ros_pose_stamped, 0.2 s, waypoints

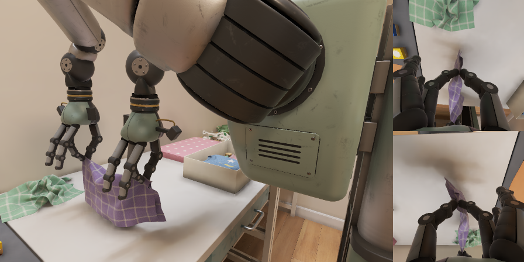R 331 128 152, 4 -2 -100, -5 100 -2, 0, tips 0 -10 144, 23 78 145, 0 5 146, -23 78 145. L 552 138 156, -2 -1 -100, 3 -100 0, 0, tips 0 10 145, 23 -78 145, 0 -6 147, -23 -77 145. Base. Camera -16 452 352, 54 -82 -19, -83 -55 5
right_pose: {position: {x: 0.3309, y: 0.1280, z: 0.1522}, orientation: {x: -0.025, y: 0.999, z: -0.009, w: 0.019}}
right_gripper: {position: 0.0000}
right_thumb: {thumb_x: 0.0000, thumb_y: -0.0104, thumb_z: 0.1441}
right_index: {index_x: 0.0230, index_y: 0.0780, index_z: 0.1447}
right_middle: {middle_x: 0.0000, middle_y: 0.0054, middle_z: 0.1460}
right_ring: {ring_x: -0.0230, ring_y: 0.0777, ring_z: 0.1450}
left_pose: {position: {x: 0.5522, y: 0.1382, z: 0.1557}, orientation: {x: 1.000, y: 0.016, z: -0.012, w: 0.003}}
left_gripper: {position: 0.0000}
left_thumb: {thumb_x: 0.0000, thumb_y: 0.0105, thumb_z: 0.1449}
left_index: {index_x: 0.0230, index_y: -0.0779, index_z: 0.1449}
left_middle: {middle_x: 0.0000, middle_y: -0.0060, middle_z: 0.1466}
left_ring: {ring_x: -0.0230, ring_y: -0.0772, ring_z: 0.1450}
base: {forward: 0.0000, left: 0.0000, turn_left: 0.000}

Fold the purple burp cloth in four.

right_pose: {position: {x: 0.3310, y: 0.1328, z: 0.1508}, orientation: {x: -0.010, y: 1.000, z: -0.003, w: 0.019}}
right_thumb: {thumb_x: 0.0000, thumb_y: 0.0033, thumb_z: 0.1376}
right_index: {index_x: 0.0230, index_y: 0.0779, index_z: 0.1447}
right_middle: {middle_x: 0.0000, middle_y: -0.0150, middle_z: 0.1348}
right_ring: {ring_x: -0.0230, ring_y: 0.0774, ring_z: 0.1451}
left_pose: {position: {x: 0.5539, y: 0.1366, z: 0.1554}, orientation: {x: 1.000, y: 0.004, z: -0.009, w: 0.000}}
left_thumb: {thumb_x: 0.0000, thumb_y: -0.0047, thumb_z: 0.1381}
left_index: {index_x: 0.0230, index_y: -0.0778, index_z: 0.1450}
left_middle: {middle_x: 0.0000, middle_y: 0.0171, middle_z: 0.1340}
left_ring: {ring_x: -0.0230, ring_y: -0.0772, ring_z: 0.1449}
base: {forward: 0.0000, left: -0.0002, turn_left: 0.000}
